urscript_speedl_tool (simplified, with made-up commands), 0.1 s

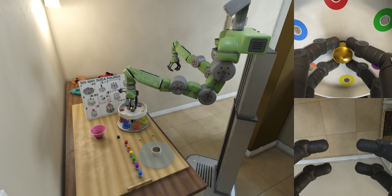R 274 526 1618, 0 100 0, -95 0 -32, 34, tips 19 -25 130, 18 25 130, -18 24 130, -18 -25 130. L -108 578 965, 1 100 0, 25 0 97, 8, tips 18 11 147, 18 -13 147, -18 -13 147, -18 12 147. Base. Camera 719, -1 46 89, 100 1 0

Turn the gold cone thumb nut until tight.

right: speedl(in_tool([0.000, 0.000, 0.000, 0.00, 0.00, 0.00]), a=5)
right: rq_move(186)
right: set_thumb([0.000, 0.000, 0.000])
right: set_index([0.000, 0.000, 0.000])
right: set_middle([0.000, 0.000, 0.000])
right: set_ring([0.000, 0.000, 0.000])
left: speedl(in_tool([0.011, 0.007, -0.004, 0.02, 0.00, 2.06]), a=5)
left: rq_move(246)
left: set_thumb([0.000, 0.048, 0.002])
left: set_index([0.000, -0.018, 0.001])
left: set_middle([0.000, -0.050, 0.002])
left: set_ring([0.000, 0.030, 0.002])
set_base([0.000, 0.000, 0.00])
